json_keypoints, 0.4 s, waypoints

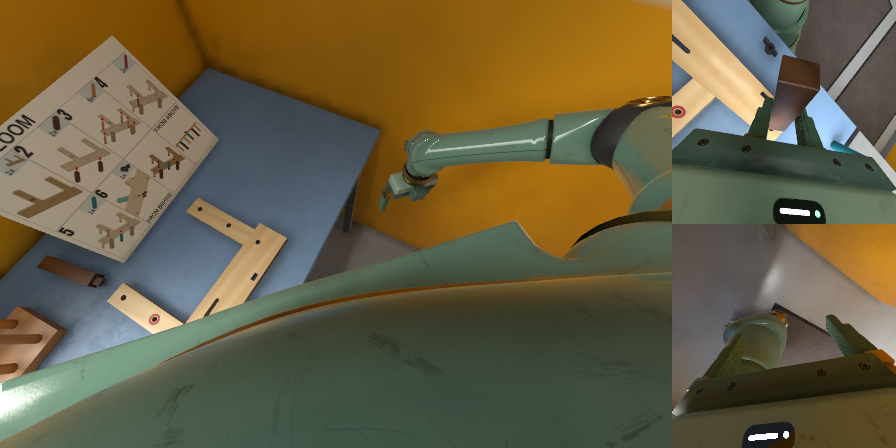R 377 -288 -9, -2 1 -100, 1 -100 -1, 110. L 85 365 142, -30 -39 -87, -95 22 23, 31. Base. Camera 111 4 627, 37 -13 -92, -30 -95 2
{"right": {"points": [379.2, -289.0, 111.1, 376.7, -223.3, -8.5, 378.0, -353.3, -9.3]}, "left": {"points": [121.4, 411.5, 246.6, 61.1, 370.2, 148.0, 109.7, 358.8, 136.4]}, "base": [0.0, 0.0, 0.000]}

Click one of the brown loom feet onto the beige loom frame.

{"right": {"points": [379.1, -289.1, 111.1, 376.7, -223.4, -8.5, 377.9, -353.4, -9.3]}, "left": {"points": [144.4, 376.5, 241.6, 70.5, 342.7, 150.9, 101.1, 315.7, 145.4]}}
